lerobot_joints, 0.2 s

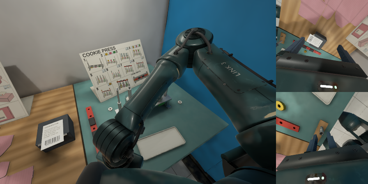R joints 100 11 -108 134 -94 71 -17, 219 -17 93, -1 0 -100, -66 -75 0, 31. L joints 119 63 -100 99 -74 104 -24, 431 340 295, 0 0 -100, 88 48 0, 110. Torso joints 376. Base. Head -19 41. Camera 109 -27 512, 71 -24 -66, -33 -95 0
{"right_j1.pos": 99.8, "right_j2.pos": 10.9, "right_j3.pos": -108.3, "right_j4.pos": 133.8, "right_j5.pos": -94.2, "right_j6.pos": 71.1, "right_j7.pos": -16.6, "right_grip.pos": 28, "left_j1.pos": 119.1, "left_j2.pos": 63.5, "left_j3.pos": -99.5, "left_j4.pos": 99.3, "left_j5.pos": -74.3, "left_j6.pos": 104.2, "left_j7.pos": -24.4, "left_grip.pos": 100, "t1.pos": 376.4, "forward.pos": 0.0, "left.pos": 0.0, "turn_left.pos": 0.0, "pan.pos": -19.0, "tilt.pos": 41.3}

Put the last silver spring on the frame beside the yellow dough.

{"right_j1.pos": 98.9, "right_j2.pos": 10.9, "right_j3.pos": -109.5, "right_j4.pos": 133.4, "right_j5.pos": -95.7, "right_j6.pos": 70.7, "right_j7.pos": -16.7, "right_grip.pos": 28, "left_j1.pos": 119.1, "left_j2.pos": 63.5, "left_j3.pos": -99.5, "left_j4.pos": 99.2, "left_j5.pos": -74.3, "left_j6.pos": 104.2, "left_j7.pos": -24.4, "left_grip.pos": 100, "t1.pos": 376.4, "forward.pos": 0.0, "left.pos": -0.2, "turn_left.pos": 0.0, "pan.pos": -19.2, "tilt.pos": 41.3}
